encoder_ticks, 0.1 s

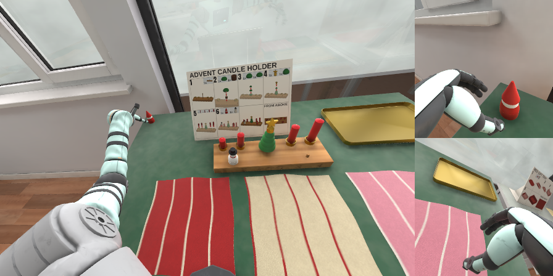R joints 58 91 -41 108 94 -64 64, 564 -347 157, 1 18 -98, 100 -6 0, 54, tips 13 6 105, 18 73 106, 4 73 105. L joints 23 48 45 65 36 -63 79, 483 773 45, 64 1 -76, 1 -100 0, 53, tips 13 -7 105, 18 -73 105, 4 -72 105. Torso joints 158. Base. Head 36 34. Camera 189 53 513, 52 49 -70, 57 -81 -14
2705,3081,1586,3278,3116,1321,2771,54,13,6,105,18,73,106,4,73,105,2314,2590,2563,2787,2460,1330,2941,53,13,-7,105,18,-73,105,4,-72,105,158,0,0,2048,2457,2435

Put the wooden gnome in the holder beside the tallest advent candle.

2705,3080,1586,3277,3116,1321,2771,54,13,6,105,18,73,106,4,73,105,2317,2589,2560,2782,2456,1336,2941,53,13,-7,105,18,-72,105,4,-71,105,158,0,0,2048,2456,2435
